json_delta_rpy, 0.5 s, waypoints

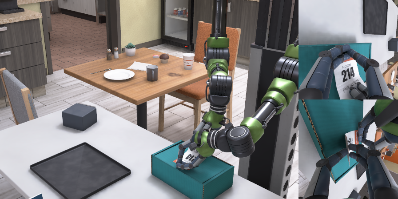R 566 13 121, 69 -9 -72, 72 -9 69, 0, tips 0 -9 145, 12 9 146, -12 9 146. L 661 7 102, 27 -58 -76, -22 -81 54, 0, tips 0 6 145, 12 -4 146, -12 0 145. Base. Camera 1567 643 825, -69 -60 -40, -65 76 -1

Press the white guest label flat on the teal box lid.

{"right": {"position": {"x": -16.4, "y": 2.1, "z": 3.8}, "rotation": {"roll": 0.6, "pitch": 3.9, "yaw": 0.0}, "grip": 0.17, "thumb": {"thumb_x": 0.0, "thumb_y": -11.9, "thumb_z": 1.2}, "index": {"index_x": 0.0, "index_y": 8.7, "index_z": 1.0}, "middle": {"middle_x": 0.0, "middle_y": 9.0, "middle_z": 0.0}}, "left": {"position": {"x": -1.6, "y": -0.7, "z": -3.9}, "rotation": {"roll": 0.1, "pitch": 0.2, "yaw": 0.0}, "thumb": {"thumb_x": 0.0, "thumb_y": -2.1, "thumb_z": -1.1}, "index": {"index_x": 0.0, "index_y": 0.2, "index_z": -0.6}, "middle": {"middle_x": 0.0, "middle_y": -2.6, "middle_z": 0.8}}, "base": {"forward": 0.1, "left": -0.1, "turn_left": 0.0}}
